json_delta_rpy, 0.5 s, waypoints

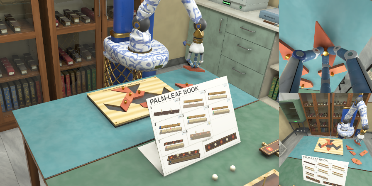R 383 190 83, 1 0 -100, 29 96 0, 8, tips 0 -13 146, 11 7 146, -9 5 146. Base. Camera 1627 -1029 849, -72 48 -50, 53 85 4

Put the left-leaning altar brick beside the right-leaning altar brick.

{"arm": {"position": {"x": 20.8, "y": -114.8, "z": 5.4}, "rotation": {"roll": 0.4, "pitch": 0.6, "yaw": -0.7}, "grip": 0.03, "thumb": {"thumb_x": 0.0, "thumb_y": 17.9, "thumb_z": -10.0}, "index": {"index_x": -21.9, "index_y": -13.0, "index_z": -15.9}, "middle": {"middle_x": 21.8, "middle_y": -12.9, "middle_z": -15.8}}, "base": {"forward": 0.0, "left": 0.3, "turn_left": 0.0}}
